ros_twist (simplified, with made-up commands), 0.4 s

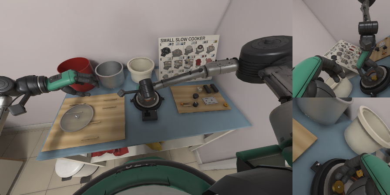R 456 -42 49, 0 -1 -100, 100 3 0, 28, tips 14 26 124, 24 68 125, 6 69 125, -10 41 60, -22 40 55. L 426 175 198, 20 -55 -81, -27 77 -58, 46, tips 15 -16 125, 24 -77 125, 6 -77 125, -10 -40 66, -21 -39 60. Base. Head -9 48. Camera 102 -12 513, 61 -10 -79, -16 -99 1

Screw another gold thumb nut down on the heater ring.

right_twist: {linear: {x: -0.002, y: -0.004, z: -0.002}, angular: {x: -0.01, y: 0.02, z: 1.60}}
right_gripper: {position: 0.028}
right_thumb: {thumb_x: 0.000, thumb_y: 0.000, thumb_z: 0.000}
right_index: {index_x: 0.000, index_y: 0.003, index_z: 0.001}
right_middle: {middle_x: 0.000, middle_y: 0.000, middle_z: 0.000}
right_ring: {ring_x: 0.000, ring_y: 0.001, ring_z: 0.006}
right_little: {little_x: 0.000, little_y: 0.000, little_z: 0.003}
left_twist: {linear: {x: 0.000, y: 0.000, z: 0.000}, angular: {x: 0.00, y: 0.00, z: 0.00}}
left_gripper: {position: 0.046}
left_thumb: {thumb_x: 0.000, thumb_y: 0.000, thumb_z: 0.000}
left_index: {index_x: 0.000, index_y: 0.000, index_z: 0.000}
left_middle: {middle_x: 0.000, middle_y: 0.000, middle_z: 0.000}
left_ring: {ring_x: 0.000, ring_y: 0.000, ring_z: 0.000}
left_little: {little_x: 0.000, little_y: 0.000, little_z: 0.000}
cmd_vel: {linear: {x: 0.000, y: 0.000}, angular: {z: 0.000}}
head: {pan: 0.00, tilt: 0.00}
